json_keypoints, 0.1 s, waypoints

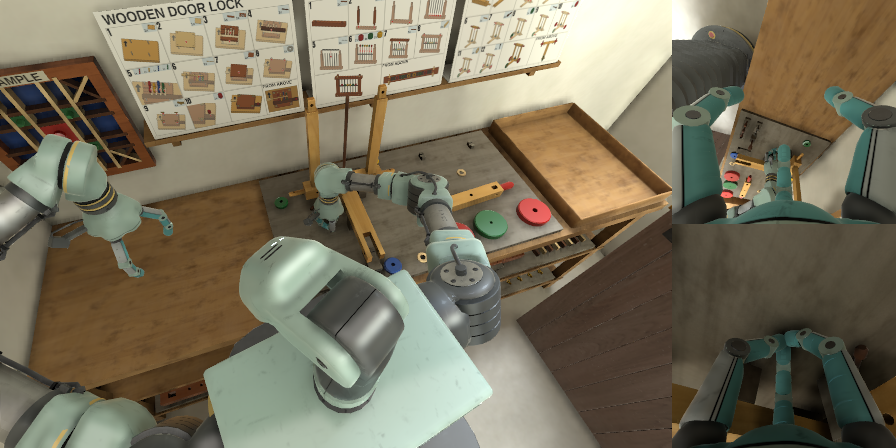R 538 -246 832, 0 0 -100, 98 -21 0, 0, tips 0 -4 143, 8 3 144, -8 4 144. L 473 228 1169, 0 0 -100, 71 70 0, 100, tips 0 58 147, 50 -29 147, -50 -29 147. Base. Camera -26 47 1780, 49 -28 -83, -47 -88 2
{"right": {"points": [538.7, -245.5, 952.4, 528.6, -243.5, 832.4, 548.2, -247.7, 832.4], "thumb": [0.0, -4.3, 142.8], "index": [8.4, 3.3, 144.2], "middle": [-8.0, 3.8, 144.0]}, "left": {"points": [473.6, 227.4, 1288.5, 515.8, 270.0, 1168.5, 430.7, 185.4, 1168.6], "thumb": [0.0, 58.4, 146.6], "index": [50.2, -28.8, 147.0], "middle": [-50.2, -28.7, 147.0]}, "base": [0.0, 0.0, 0.000]}

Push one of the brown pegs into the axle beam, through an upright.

{"right": {"points": [538.5, -245.2, 952.5, 528.5, -243.5, 832.5, 548.1, -247.6, 832.5], "thumb": [0.0, -5.1, 146.5], "index": [6.1, 3.4, 146.6], "middle": [-6.3, 3.3, 146.5]}, "left": {"points": [473.4, 228.1, 1288.4, 516.0, 271.1, 1168.4, 430.1, 185.8, 1168.4], "thumb": [0.0, 58.9, 146.6], "index": [50.5, -28.9, 147.0], "middle": [-50.5, -28.9, 147.0]}, "base": [0.2, 0.7, 0.000]}
